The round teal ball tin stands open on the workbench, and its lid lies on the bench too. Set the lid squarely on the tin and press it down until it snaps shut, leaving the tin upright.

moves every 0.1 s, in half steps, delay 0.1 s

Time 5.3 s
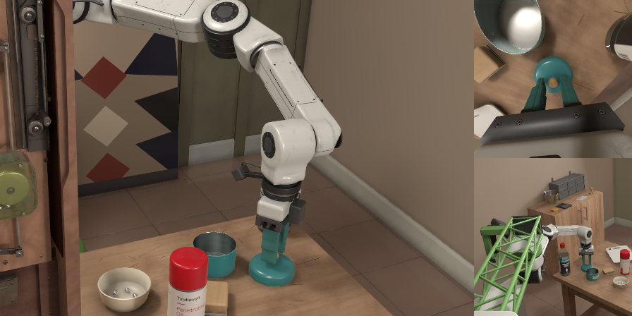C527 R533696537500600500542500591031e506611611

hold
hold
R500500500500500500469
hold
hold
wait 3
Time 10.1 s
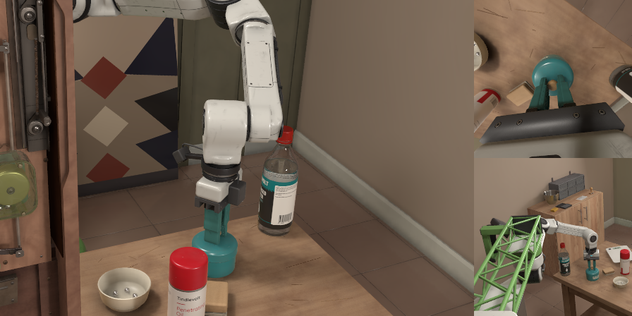C527 R506689540500600500541500591019e507597616

R498530501
R498532501
hold
hold
R498524501
R498516501
R498512501
R498510501500500500510
R498508501500500500509
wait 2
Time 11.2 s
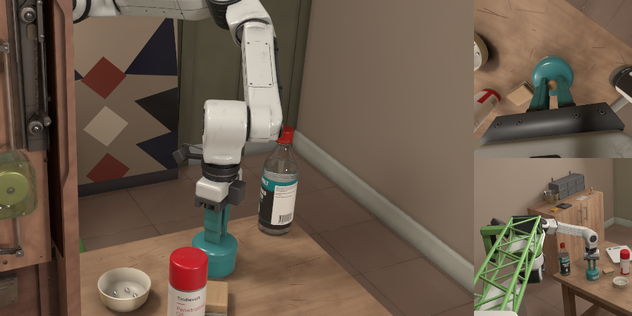C527 R506689540500600500542500591024e507597616

hold
hold
R501506504
R501494504
R501478504500500500540e499480506
R500446500500500500540e496460508
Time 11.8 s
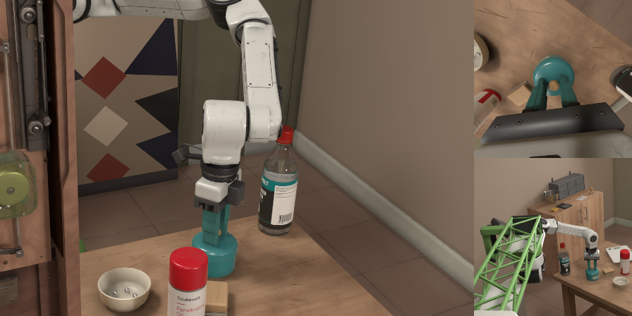C527 R506689540500600500542500591028e507597616

R500424500500500500540
R500420500500500500540
R500430500500500500540
R499446498500500500540
R500464500500500500540e495478503
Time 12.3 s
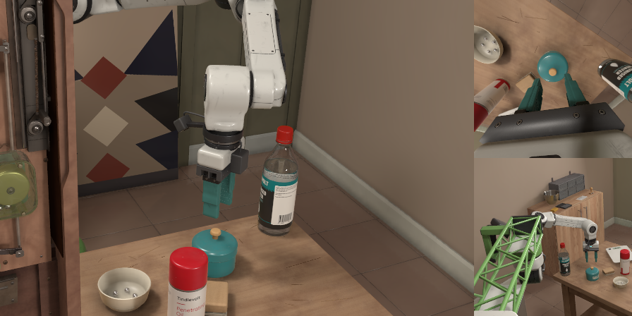C527 R506672540500600500542500591049e506587619

R500482500501500502536e496486501
hold
R500500500500500500500
hold
hold
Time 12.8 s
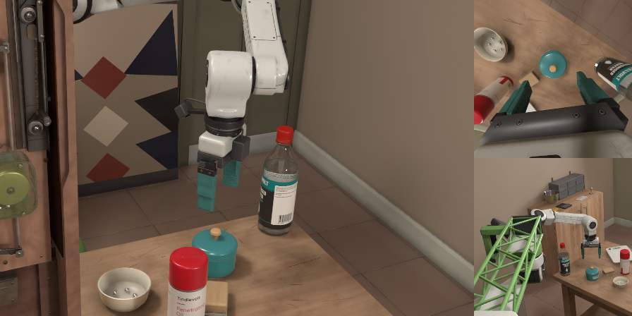C527 R506667540500600500542500591094e505584619

hold
hold
hold
hold
hold
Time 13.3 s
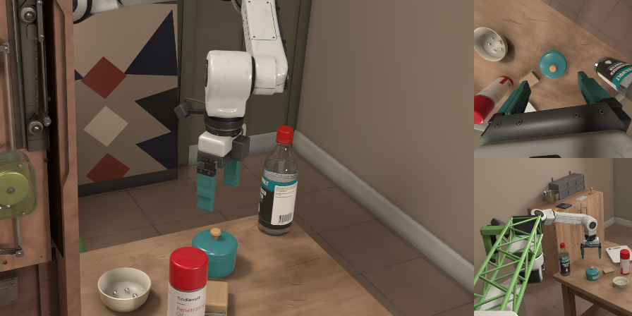C527 R506667540500600500542500591094e505584619

hold
hold
hold
hold
hold
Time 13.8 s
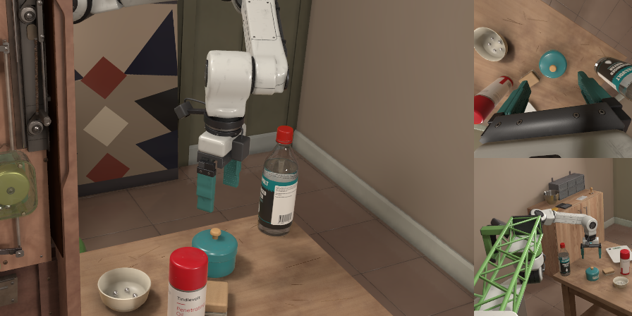C527 R506667540500600500542500591094e505584619

done
